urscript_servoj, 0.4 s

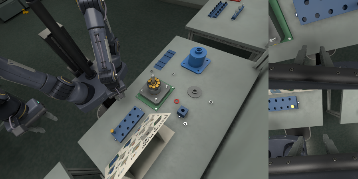R joints 2 -12 2 97 -20 94 -1, 302 -320 1202, 0 0 -100, 0 -100 0, 50. L joints -55 35 -17 118 -9 42 27, 313 -5 948, 0 1 -100, -34 -94 -1, 33. Torso joints 539. Base. Camera 733 -143 1649, -46 28 -84, 74 65 -19
servoj([0.0283, -0.2113, 0.0362, 1.6999, -0.3437, 1.6485, -0.0214]) # right
rq_move(139) # right
servoj([-0.9681, 0.6127, -0.2983, 2.0560, -0.1526, 0.7324, 0.4783]) # left
rq_move(178) # left
set_torso([0.539])
set_base([0.000, 0.000, 0.0000])

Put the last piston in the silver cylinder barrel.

servoj([-0.9965, 0.8562, -0.2286, 1.7565, -0.0899, 0.8030, 0.5435]) # left
